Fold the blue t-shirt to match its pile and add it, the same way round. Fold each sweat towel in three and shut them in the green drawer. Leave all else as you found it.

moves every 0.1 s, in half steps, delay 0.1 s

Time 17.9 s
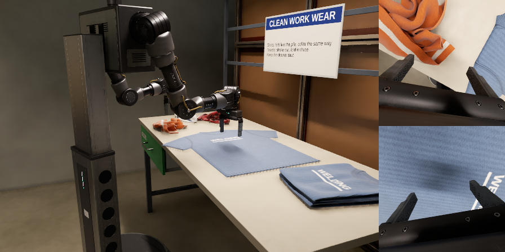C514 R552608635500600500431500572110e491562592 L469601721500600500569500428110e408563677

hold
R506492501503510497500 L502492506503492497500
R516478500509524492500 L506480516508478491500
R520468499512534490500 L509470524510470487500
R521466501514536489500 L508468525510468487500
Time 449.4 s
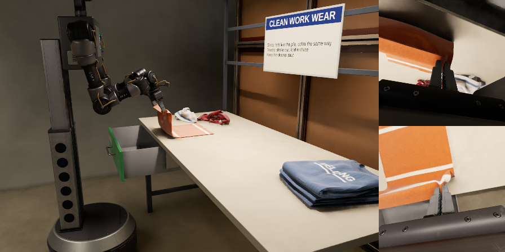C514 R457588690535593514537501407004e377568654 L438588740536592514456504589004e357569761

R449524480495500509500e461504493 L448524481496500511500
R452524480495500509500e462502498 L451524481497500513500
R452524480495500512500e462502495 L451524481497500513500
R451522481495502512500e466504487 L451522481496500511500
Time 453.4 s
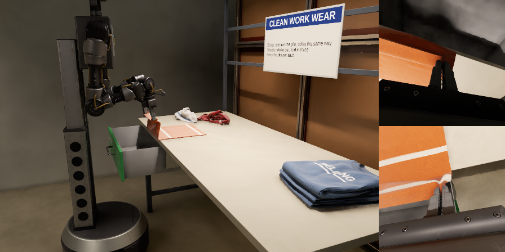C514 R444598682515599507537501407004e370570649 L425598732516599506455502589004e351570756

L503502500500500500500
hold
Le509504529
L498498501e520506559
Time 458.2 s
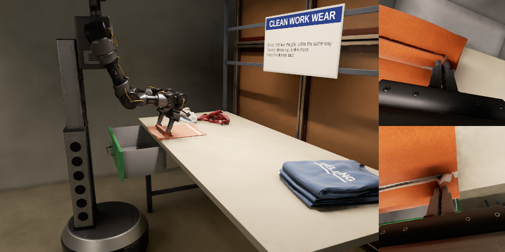C514 R463620691465593487536501407004e414563663 L443620742466593486456497590004e386566757

hold
L498500501
hold
R500500500500500500500 L500500500500500500500
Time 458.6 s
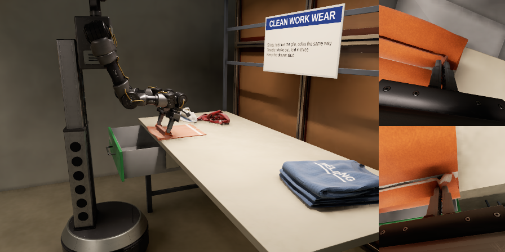C514 R463620691465593487536501407004e414563663 L443620741466593485456498590004e386566757

hold
hold
hold
R500500500 L500500500500500500500
hold
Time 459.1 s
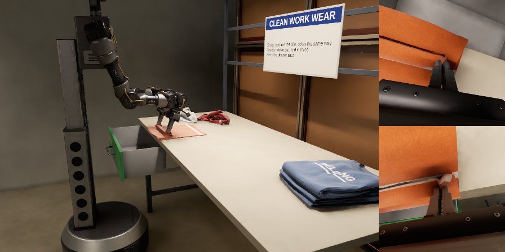C514 R463620691465593488536501407004e414563663 L443620741466593485455498590004e386566756

hold
hold
hold
R500500500500500500526 L500500500500500500526
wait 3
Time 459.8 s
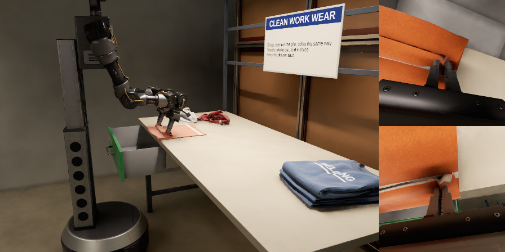C514 R463620692465593488537501407008e414563663 L444620741466593485455499589019e386566756

hold
hold
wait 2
R498488491499500493500 L495488507506500495500
R496476485500500484500 L489478512511500488500e470512520
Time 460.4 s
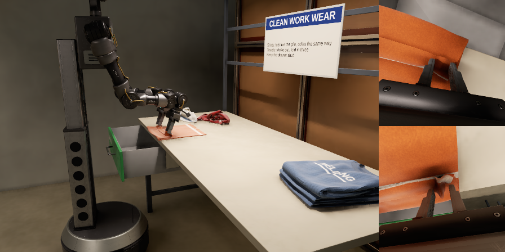C514 R463620692465593488537501407030e414563663 L443620741466593485455498589030e386566756

R492470484503500482500e459516485 L483472511511500485500e458514519
R487472485506500482500 L482474507510500484500e457512514
R480482485506500479500 L477482501510500481500
R473492486506500476500 L472490492509500477500
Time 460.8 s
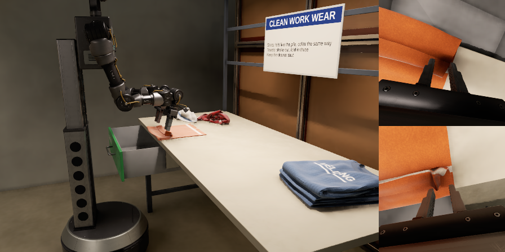C514 R462615688476597490536499407030e406566660 L441615743476597492455496589030e379569760

R469496487509500477500 L469494487511500475500
R467494488509500477500 L466494487509500477500
R478496492506500485500 L477498491504500486500
R493500498503500495500 L492500496501500494500
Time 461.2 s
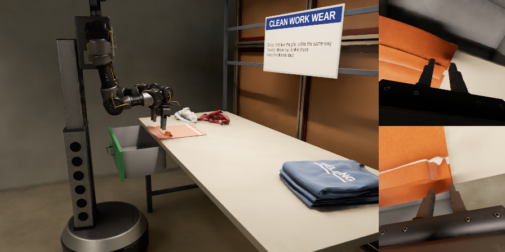C514 R456613686493600495536498407030e392570652 L435613741493600500454497589030e367571768

R503502500
hold
hold
hold
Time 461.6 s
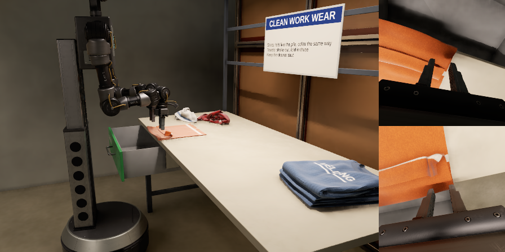C514 R455613685496600497536499407030e390570651 L434613741495600500454497589030e366571769

R497498500 L497498500
R498498501
L498500501
hold
